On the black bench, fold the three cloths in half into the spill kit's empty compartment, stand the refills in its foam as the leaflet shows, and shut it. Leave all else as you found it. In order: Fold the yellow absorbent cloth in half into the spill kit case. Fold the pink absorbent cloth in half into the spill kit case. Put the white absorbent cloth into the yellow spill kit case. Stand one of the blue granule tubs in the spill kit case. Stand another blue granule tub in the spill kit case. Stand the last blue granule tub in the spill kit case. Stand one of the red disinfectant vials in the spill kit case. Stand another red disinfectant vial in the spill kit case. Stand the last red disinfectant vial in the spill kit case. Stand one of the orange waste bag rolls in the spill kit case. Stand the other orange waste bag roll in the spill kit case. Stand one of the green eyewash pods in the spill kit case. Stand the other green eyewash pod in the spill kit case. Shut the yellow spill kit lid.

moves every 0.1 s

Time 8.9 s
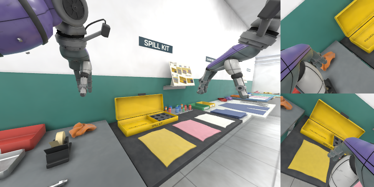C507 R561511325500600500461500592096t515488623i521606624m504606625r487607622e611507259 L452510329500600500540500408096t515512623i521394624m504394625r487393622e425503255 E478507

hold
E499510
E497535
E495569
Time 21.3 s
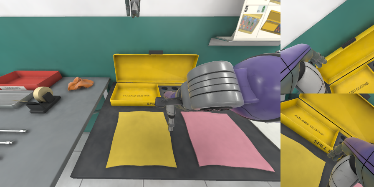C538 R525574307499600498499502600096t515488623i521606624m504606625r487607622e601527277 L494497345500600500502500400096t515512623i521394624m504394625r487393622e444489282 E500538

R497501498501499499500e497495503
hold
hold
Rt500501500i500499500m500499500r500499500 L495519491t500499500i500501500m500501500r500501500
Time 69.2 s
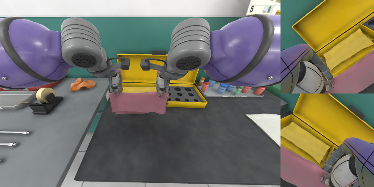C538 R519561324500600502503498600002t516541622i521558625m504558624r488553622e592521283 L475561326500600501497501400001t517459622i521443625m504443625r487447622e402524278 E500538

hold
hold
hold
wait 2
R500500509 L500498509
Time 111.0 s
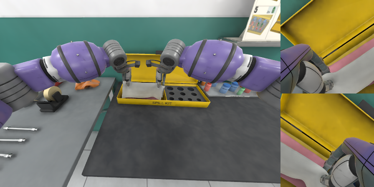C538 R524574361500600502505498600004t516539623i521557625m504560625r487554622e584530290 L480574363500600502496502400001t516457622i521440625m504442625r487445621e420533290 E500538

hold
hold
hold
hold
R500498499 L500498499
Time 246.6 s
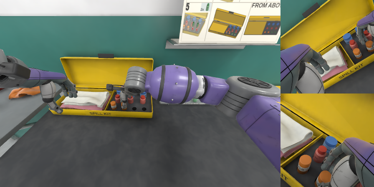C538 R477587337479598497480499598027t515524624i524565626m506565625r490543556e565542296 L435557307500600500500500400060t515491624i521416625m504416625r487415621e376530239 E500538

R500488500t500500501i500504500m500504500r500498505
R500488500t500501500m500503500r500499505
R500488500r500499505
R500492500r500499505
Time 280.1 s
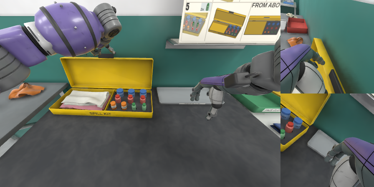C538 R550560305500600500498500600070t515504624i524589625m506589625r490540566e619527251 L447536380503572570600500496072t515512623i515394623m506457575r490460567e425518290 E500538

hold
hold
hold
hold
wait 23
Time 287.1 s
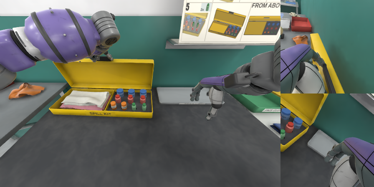C538 R550560305500600500498500600070t515504624i524589625m506589625r490540566e619527251 L447541372502573568600500496060t514505625i516404625m506455562r490458556e418518287 E500538

L500503479498500500500t502486502i499517501r500499500e490492493
L499503479498500500500e490489492
L499504481498500500500e492487492
L500504482e493490493
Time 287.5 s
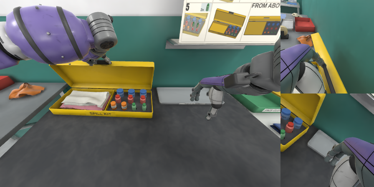C538 R550560305500600500497500600070t515504624i524589625m506589625r490540566e619527251 L447543362502574567600501496060t514505625i515404625m506455562r490457556e413514284 E500538

L500503486498500499500
hold
L500500499t504486502
hold
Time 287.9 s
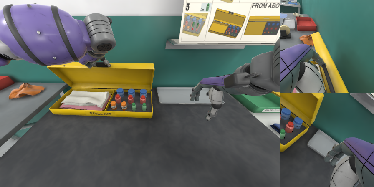C538 R550560305500600500498500600070t515504624i524589625m506589625r490540566e619527251 L447544359503575566600500496060t514505625i515404625m506455562r490457556e411514282 E500538

hold
L500501495
L500503490499499500500e496496496
L500506485e496491494
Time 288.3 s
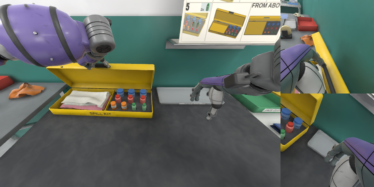C538 R550560305500600500498500600070t515504624i524589625m506589625r490540566e619527251 L446545356502575566600501496060t514505625i515404625m506455562r490457556e411513282 E500538

L500508482498499499500
L499509481
L499510482498500499500e494498495
L499511482497500499500e496492494
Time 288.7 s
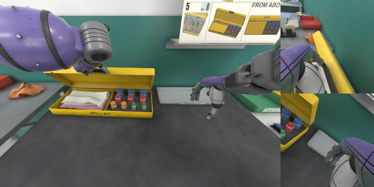C538 R550559305500600500498500600070t515504624i524589625m506589625r490540566e619527251 L446549348502576564600501496060t515505625i516404625m506455562r490457556e408511279 E500538

L500511483
L500512484498499499500
L500513484498499499500
L500514484498499499500t505486502e497499497
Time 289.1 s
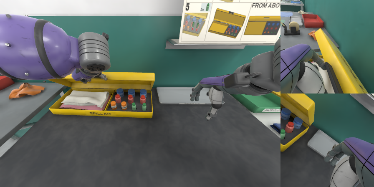C538 R550560305500600500498500600070t515504624i524589625m506589625r490540566e619527251 L446554342502578563600500496053t515500625i515410626m506455562r490457556e406511278 E500538

L499515486498500499500t500487501i501513501e498495496
L499515487498500500500t498489499i501509499e498496497
L499515487498500500500t497511498i500506499m500501512r500503510
L499510492t499509498i500508499
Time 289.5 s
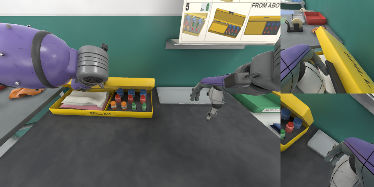C538 R550560305500600500498500600070t515504624i524589625m506589625r490540566e619527251 L446561336502579561600500496036t515493626i515427626m506457569r490459562e405510276 E500538

Lt499504499
Lt500499499i500505500
L500500500t500496500i499505500
Lt500495500i500505500
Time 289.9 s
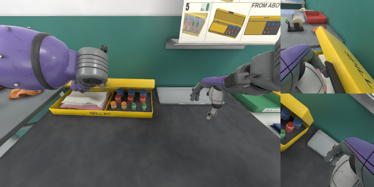C538 R550560305500600500498500600070t515504624i524589625m506589625r490540566e619527251 L446561335502579561600500496033t515493625i515433626m506457574r490460566e404511276 E500538

Lt500494500i500506500
Lt500495500i501506500
Lt500494500i501506500
Lt500494500i501506500
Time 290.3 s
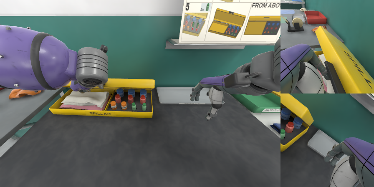C538 R550560305500600500498500600070t515504624i524589625m506589625r490540566e619527251 L446561335502580561600500496022t515485625i516440626m506456574r490460566e404511276 E500538

Lt500494500i501506500
Lt500494500i501507500
Lt500493500i501507499
Lt500493500i501506499
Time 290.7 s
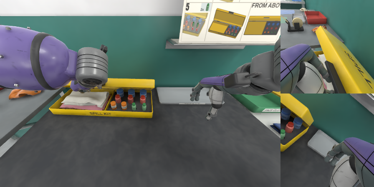C538 R550560305500600500498500600070t515504624i524589625m506589625r490540566e619527251 L446561335502580561600500496011t515477625i517446626m506456574r490460566e404511276 E500538

Lt500493500i500504499
Lt500493500
Lt500493500
Lt500493500
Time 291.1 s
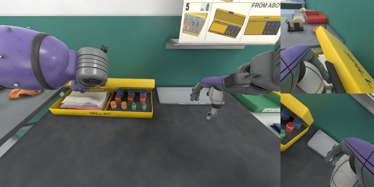C538 R550560305500600500498500600070t515504624i524589625m506589625r490540566e619527251 L446561335503579561600500496001t515469625i517448626m506456574r490460566e404511276 E500538

L500501499t500493500
L500504497501500500500t500494500
L500507495t500494500
L500509494501500500500t500494500
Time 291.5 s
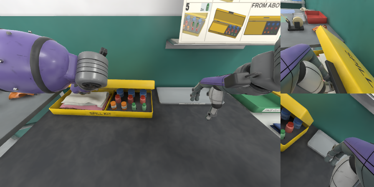C538 R550560305500600500498500600070t515504624i524589625m506589625r490540566e619527251 L446563334503579562600500496000t515462625i517449626m506456574r490460566e404511276 E500538

L500507495t500496499i501503499
Lt501491497i502509497m500500498r500500498
Lt500495498i501506498m500500497r500500497
Lm500500497r500500497
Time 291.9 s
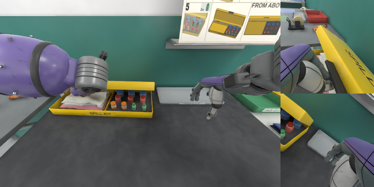C538 R550560305500600500498500600070t515504624i524589625m506589625r490540566e619527251 L446565333503578562600500496000t515460625i517449626m506456573r490460564e404512276 E500538

Lm500500497r500500497
L500502498m500500497r500499498
L500505496501500500500i501504498
L499508495t500496498i501504499
L499510494501499500500
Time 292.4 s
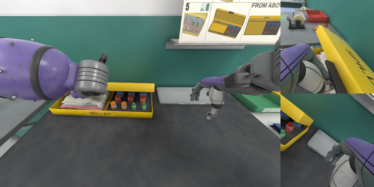C538 R550560305500600500498500600070t515504624i524589625m506589625r490540566e619527251 L446566332503578563600500496000t515460624i517449625m506456569r490459561e403513276 E500538

L500511493501500500500
L500513493502500500500r500500499e500501501
L500513493e502496501
L500513494502500500500e504497502
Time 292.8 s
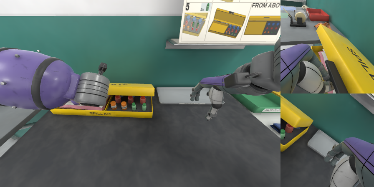C538 R550560305500600500498500600070t515504624i524589625m506589625r490540566e619527251 L445572329502576564600500497000t515461624i517450625m506456569r490459560e404514277 E500538

L500514494i500503499
L500514494501500500500
L500514495501500500500
L500514495502500500500i501503499
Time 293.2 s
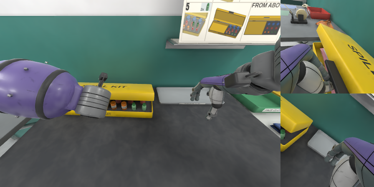C538 R550559305500600500498500600070t515504624i524589625m506589625r490540566e619527251 L445577326502575566600500497000t515461624i517450625m506456569r490459560e404516278 E500538

L500514495
L500514496501500500500
L500512497501500500500t500496499i500502499
L500511497501500500500
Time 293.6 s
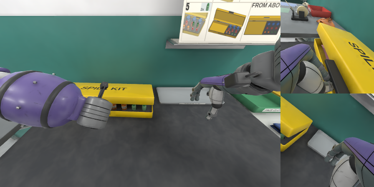C538 R550559305500600500498500600070t515504624i524589625m506589625r490540566e619527251 L445583324502573568600500497000t515461624i518451625m506456569r490459560e405520280 E500538

L500510498501500500500t500497499i500500499r500500501
L500509499m500500501r500500502
L500508499501500500500
L500507499m500500501
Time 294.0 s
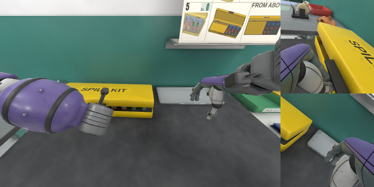C538 R550559305500600500498500600070t515504624i524589625m506589625r490540566e619527251 L445587324502572569600500497000t515462624i517451625m506456569r490459562e406523281 E500538

L500505499
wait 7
Li500499500
hold
hold
Lt500497498
hold
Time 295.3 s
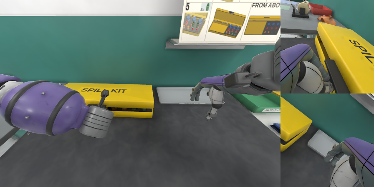C538 R550559305500600500498500600070t515504624i524589625m506589625r490540566e619527251 L445588323502572569600500497000t515463624i517451625m506456570r490459562e406523281 E500538

Lt500496498
Lm500500499r500500499
L500502500
L500505500501500500500m500500499
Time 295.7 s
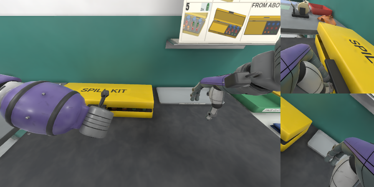C538 R550559305500600500498500600070t515504624i524589625m506589625r490540566e619527251 L445589323502572569600500497000t514463624i518451625m506456569r490459561e406524281 E500538

L500507500r500500499
L500507500
L500506500
L500506500501500500500
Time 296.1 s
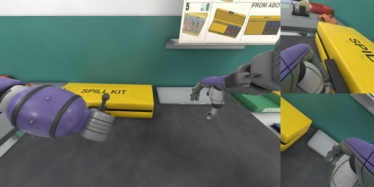C538 R550559305500600500498500600070t515504624i524589625m506589625r490540566e619527251 L445592323502571570600500497000t514463624i518451625m506456569r490459560e406526282 E500538

L500505500
L500505500
L500506500
L500506500
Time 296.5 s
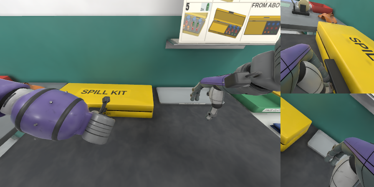C538 R550559305500600500498500600070t515504624i524589625m506589625r490540566e619527251 L445594323502571570600500497000t514463624i518451625m506456569r490459560e407527283 E500538

L500505500
L500504501
L500503501
Lt500496499
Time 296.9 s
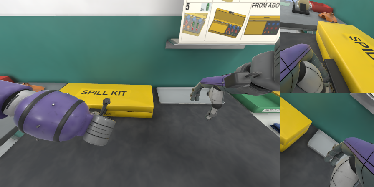C538 R550559305500600500498500600070t515504624i524589625m506589625r490540566e619527251 L445596323502571571600500497000t514463624i518452625m506456569r490459560e407528283 E500538

Li500498500
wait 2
L500501497
L500502493499500500500e499499500
L499501488496500500500i500498500e499496499
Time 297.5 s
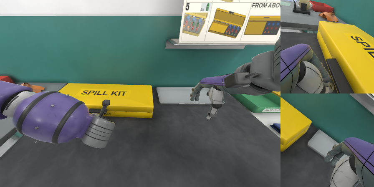C538 R550560305500600500498500600070t515504624i524589625m506589625r490540566e619527251 L445596321502572570600500497000t514463624i518451625m506456569r490459560e407529283 E500538

L499497484494500500500
L497489481491500500500t500499499i500496501r500500501
L496479480488500501500t500500499i500493501m500500503r500501503
L495474483488500501500t500506500i499487502m500500505r500501505
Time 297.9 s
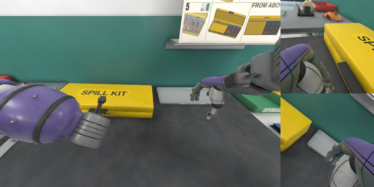C538 R550560305500600500498500600070t515504624i524589625m506589625r490540566e619527251 L444592314502579561600500496000t514463623i518450625m506456569r490459562e404524280 E500538

L495472488490500500500t500512500i499481501m500500505
L495472492491500500500t500515501i498479500
L495472493492500501500t500516500i498481498r500500501
L495472492492500501500t500516500i498482499
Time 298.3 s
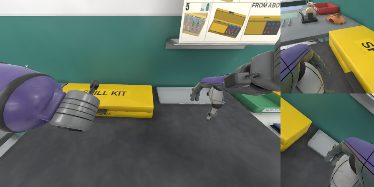C538 R550560305500600500498500600070t515504624i524589625m506589625r490540566e619527251 L442579308502588548600500496026t514481624i516425626m506456574r490460566e399516274 E500538

L495473492492500500500t500516500i499484500e494483486
L492475493493500500500t501516501i500484500e492484484
L487479495494500501500t500516501i500484500
L484480495494500501500t500516499i500485498
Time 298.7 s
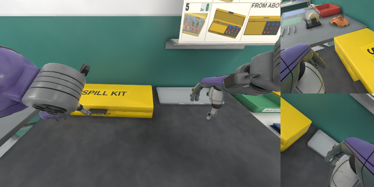C538 R550560305500600500498500600070t515504624i524589625m506589625r490540566e619527251 L437569305501592539600500496059t514503625i515402626m506456574r490460566e395510266 E500538

L485481495495500500500t500513498i500489497
L485480495495500500500
L485480496495499501500t500503499
L489486497496499501500
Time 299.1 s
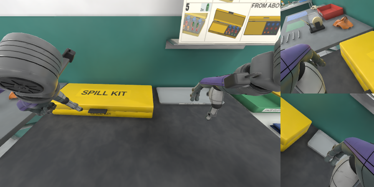C538 R550560305500600500498500600070t515504624i524589625m506589625r490540566e619527251 L431560302501595532600500497070t515512623i515399625m506456574r490460566e389509259 E500538

L495495498498500500500i500496499
hold
hold
hold
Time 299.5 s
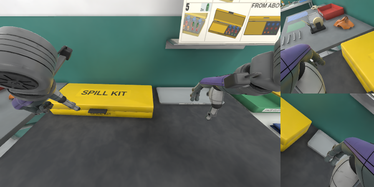C538 R550560305500600500498500600070t515504624i524589625m506589625r490540566e619527251 L431560302502595531600500496072t514513623i515395624m506456574r490460566e388509257 E500538

hold
hold
Lt501500500
hold
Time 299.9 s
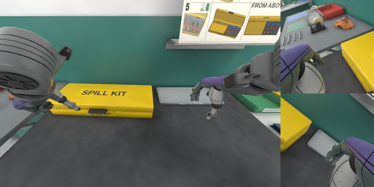C538 R550560305500600500498500600070t515504624i524589625m506589625r490540566e619527251 L431560302501595531600500496072t515512623i515395624m506456574r490460566e388509257 E500538

hold
hold
hold
hold
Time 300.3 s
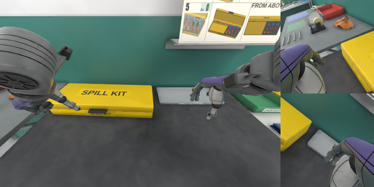C538 R550560305500600500498500600070t515504624i524589625m506589625r490540566e619527251 L431560302501595531600500496072t515512623i515395624m506456574r490460566e388509257 E500538

done
